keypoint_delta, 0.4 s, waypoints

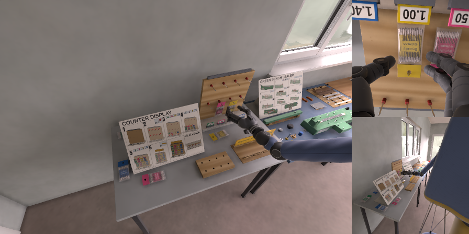R 377 690 763, -32 7 94, -95 0 -32, 59, tips 0 -42 177, 15 40 178, -15 40 178. Base. Camera 1596, 0 70 71, 100 1 0

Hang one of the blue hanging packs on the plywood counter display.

R502479496480503493519503507t500512500i500489500m500489500 B500500501
